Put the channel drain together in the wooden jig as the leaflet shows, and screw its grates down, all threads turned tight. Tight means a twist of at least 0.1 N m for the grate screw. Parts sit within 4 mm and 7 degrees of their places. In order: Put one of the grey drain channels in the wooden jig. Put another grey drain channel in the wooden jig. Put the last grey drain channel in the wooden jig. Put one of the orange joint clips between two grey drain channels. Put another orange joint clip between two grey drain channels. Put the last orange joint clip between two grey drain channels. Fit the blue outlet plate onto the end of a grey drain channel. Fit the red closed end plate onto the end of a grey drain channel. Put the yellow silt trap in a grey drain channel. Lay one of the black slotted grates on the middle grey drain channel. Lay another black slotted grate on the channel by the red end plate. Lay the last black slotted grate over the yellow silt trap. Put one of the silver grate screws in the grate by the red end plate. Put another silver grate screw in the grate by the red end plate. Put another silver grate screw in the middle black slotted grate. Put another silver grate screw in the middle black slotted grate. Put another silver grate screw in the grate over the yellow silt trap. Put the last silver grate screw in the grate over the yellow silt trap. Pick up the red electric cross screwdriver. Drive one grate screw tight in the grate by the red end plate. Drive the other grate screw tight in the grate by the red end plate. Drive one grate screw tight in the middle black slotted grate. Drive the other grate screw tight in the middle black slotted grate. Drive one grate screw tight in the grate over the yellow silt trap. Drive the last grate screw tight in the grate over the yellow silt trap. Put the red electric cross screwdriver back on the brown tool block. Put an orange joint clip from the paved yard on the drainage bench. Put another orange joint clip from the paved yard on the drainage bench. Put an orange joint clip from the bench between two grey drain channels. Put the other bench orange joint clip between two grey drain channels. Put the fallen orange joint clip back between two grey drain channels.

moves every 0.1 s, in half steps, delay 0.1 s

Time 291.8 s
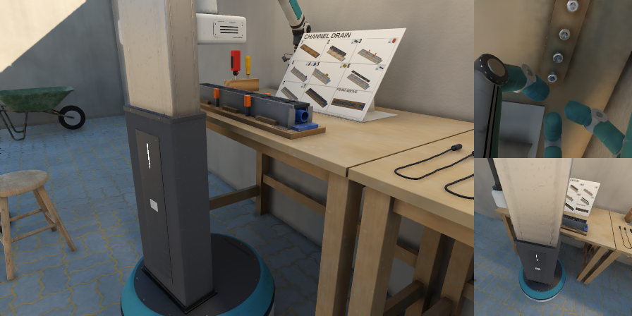C520 R573547653500600500598500481022t500481633i613463629m511515633r489515633l387463629e521428584

hold
hold
R498520499
R494542500
R494546500
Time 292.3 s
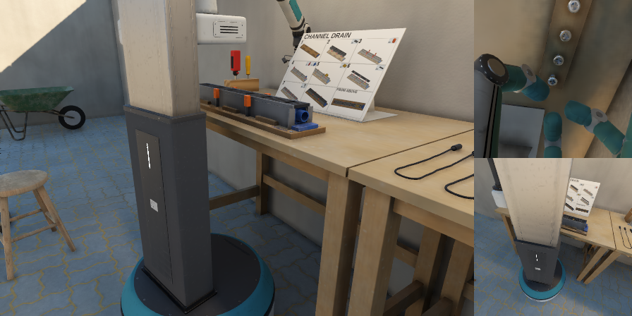C520 R573552653500600500598500481022t500481633i613463629m511515633r489515633l387463629e522432585

R498534499
R500518498
hold
hold
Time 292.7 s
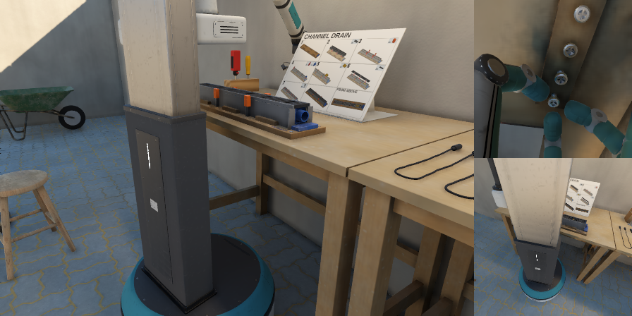C520 R573557653500600500598500481022t500481633i613463629m511515633r489515633l387463629e522436586

hold
Rt500502500m499499500r501499500
Rt500505500m497496500r503496500
Rt500505500
Rt500505500m497496500r503496500
Rt500505500m497496500r503496500
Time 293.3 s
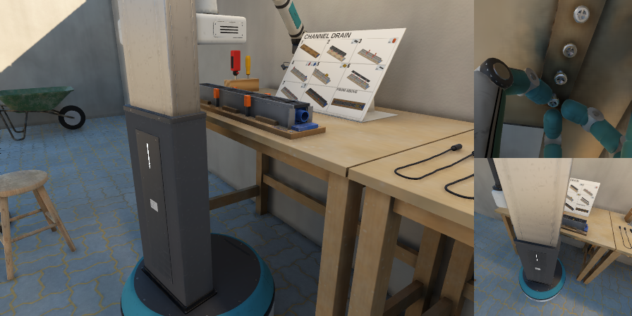C520 R573557653500600500598500481013t500486633i613463629m509512633r491512633l387463629e522436586

Rt500505500m497496500r503496500
Rt500506500m497496500r503496500
Rt500501499r501499499
Rt500502497i499500501m498498497r502498497l501500501
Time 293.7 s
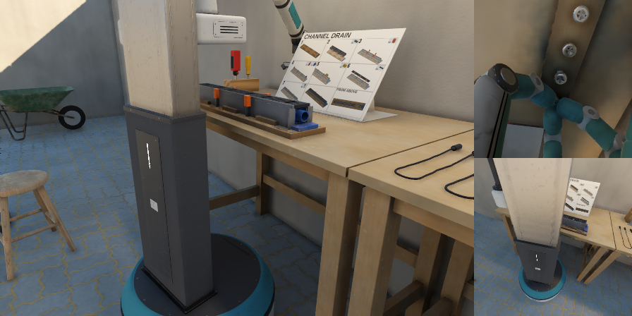C520 R573556653500600500598500481005t500490634i613463629m507509634r493509634l387463629e522435586

Rt500503496i496502504m497497496r503497496l504501504
Ri494502505m498498497l506502505
Ri494502505l506502505
Rt500504497i494502505m497497497r503497497l506502505
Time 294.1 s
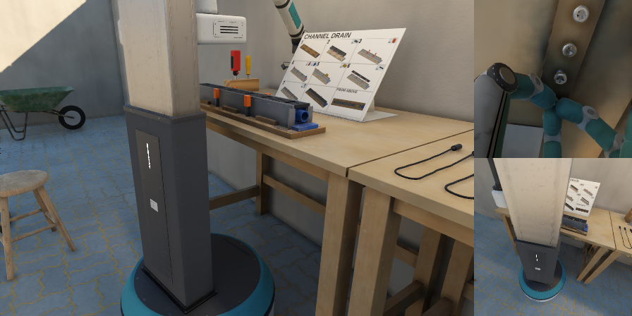C520 R573557653500600500598500481005t500490632i607465634m507508633r493509632l393465634e522435586

Rt500505497i494502505l506502505
Rt500505496i494502505m497496496r504496496l506502505
Ri494502504l506502504
R501496496l505502503
